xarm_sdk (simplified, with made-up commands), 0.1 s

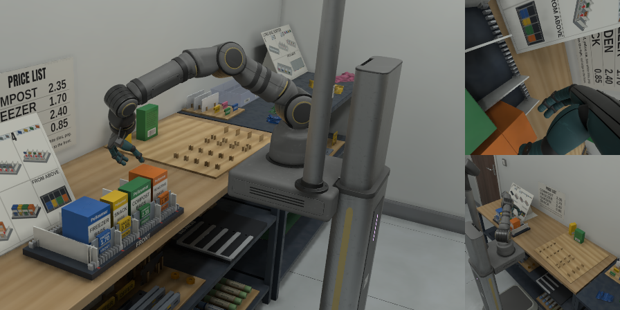R 389 339 171, -33 -49 -81, 94 -11 -32, 51, tips 13 7 105, 18 71 106, 3 71 105. Base. Camera -457 1504 757, 40 -84 -36, -89 -45 6
arm.set_servo_cartesian([389.3, 338.6, 171.0, -158.0, 29.7, 94.8])
arm.set_gripper_position(538)
arm.move_thumb(12.6, 7.3, 104.6)
arm.move_index(18.1, 70.9, 105.6)
arm.move_middle(3.5, 70.9, 105.0)
base.move(0.0, 0.0, 0.0)

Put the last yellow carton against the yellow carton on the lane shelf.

arm.set_servo_cartesian([392.4, 335.2, 172.4, -158.4, 29.4, 93.9])
arm.set_gripper_position(537)
arm.move_thumb(12.6, 7.9, 104.6)
arm.move_middle(3.5, 71.1, 105.1)
